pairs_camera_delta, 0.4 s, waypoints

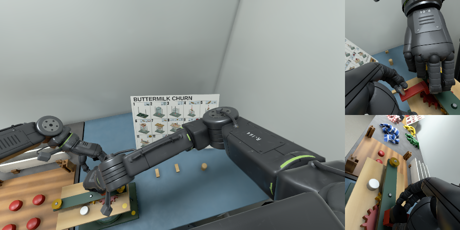R -230 240 532, 0 62 79, -98 -14 12, 25, tips 7 22 104, 21 61 105, 4 57 104, -8 34 52, -18 33 47. L -263 190 569, 11 90 41, -97 19 -15, 40, tips 12 -13 104, 20 -65 106, 6 -66 105, -8 -33 55, -18 -33 50. Base. Camera 810, 0 -62 -79

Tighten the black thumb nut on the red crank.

R: position x=-1 y=-1 z=+2 rotation rx=-0.4 ry=-32.9 rz=-42.3 grip=+5 thumb thumb_x=+2 thumb_y=-1 thumb_z=-1 index index_x=+0 index_y=+1 index_z=+0 middle middle_x=+0 middle_y=+5 middle_z=+0 ring ring_x=+0 ring_y=+0 ring_z=+0 little little_x=+0 little_y=+0 little_z=+0 | L: position x=+0 y=+0 z=+1 thumb thumb_x=+0 thumb_y=+0 thumb_z=+0 middle middle_x=+0 middle_y=+0 middle_z=+0 little little_x=+0 little_y=+0 little_z=+0 | base forward=+0 left=+0 turn_left=+0.0
